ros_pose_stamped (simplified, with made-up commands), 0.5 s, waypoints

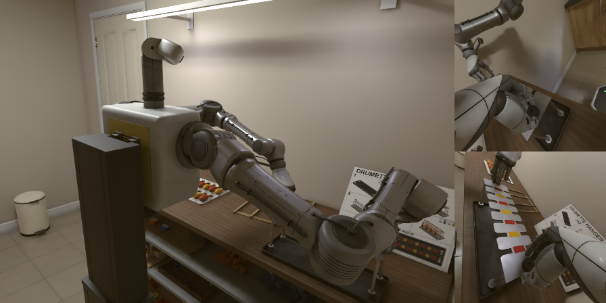R 445 -609 178, 0 0 -100, 73 68 0, 35, tips 14 25 134, 26 76 135, 7 76 136, -11 43 71. L 447 -239 178, 2 1 -100, 48 88 1, 20, tips 16 -33 134, 26 -69 135, 7 -68 134, -11 -45 62. Base. Camera -481 -765 691, 73 63 -27, 66 -75 2
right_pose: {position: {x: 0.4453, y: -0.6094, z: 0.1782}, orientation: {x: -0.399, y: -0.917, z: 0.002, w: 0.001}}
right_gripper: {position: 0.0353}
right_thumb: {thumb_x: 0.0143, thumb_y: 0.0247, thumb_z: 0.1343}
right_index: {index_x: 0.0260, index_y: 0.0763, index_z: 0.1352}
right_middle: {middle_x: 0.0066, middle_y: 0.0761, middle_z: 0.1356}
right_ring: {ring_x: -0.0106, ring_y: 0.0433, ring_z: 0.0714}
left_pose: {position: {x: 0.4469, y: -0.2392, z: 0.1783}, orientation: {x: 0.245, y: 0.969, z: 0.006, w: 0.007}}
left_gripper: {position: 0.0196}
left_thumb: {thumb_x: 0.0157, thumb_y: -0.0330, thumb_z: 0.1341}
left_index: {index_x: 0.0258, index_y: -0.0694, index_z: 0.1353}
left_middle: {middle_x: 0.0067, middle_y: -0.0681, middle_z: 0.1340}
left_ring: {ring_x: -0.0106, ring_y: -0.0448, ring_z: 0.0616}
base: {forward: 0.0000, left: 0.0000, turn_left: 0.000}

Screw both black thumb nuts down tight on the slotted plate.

right_pose: {position: {x: 0.4471, y: -0.6096, z: 0.1787}, orientation: {x: -0.004, y: -1.000, z: -0.003, w: 0.001}}
right_gripper: {position: 0.0215}
right_thumb: {thumb_x: 0.0158, thumb_y: 0.0329, thumb_z: 0.1343}
right_index: {index_x: 0.0260, index_y: 0.0699, index_z: 0.1352}
right_middle: {middle_x: 0.0066, middle_y: 0.0678, middle_z: 0.1357}
right_ring: {ring_x: -0.0106, ring_y: 0.0439, ring_z: 0.0713}
left_pose: {position: {x: 0.4465, y: -0.2386, z: 0.1778}, orientation: {x: 0.600, y: 0.800, z: 0.004, w: 0.000}}
left_gripper: {position: 0.0218}
left_thumb: {thumb_x: 0.0157, thumb_y: -0.0322, thumb_z: 0.1339}
left_index: {index_x: 0.0257, index_y: -0.0708, index_z: 0.1353}
left_middle: {middle_x: 0.0068, middle_y: -0.0692, middle_z: 0.1342}
left_ring: {ring_x: -0.0106, ring_y: -0.0443, ring_z: 0.0620}
base: {forward: 0.0001, left: 0.0001, turn_left: 0.000}
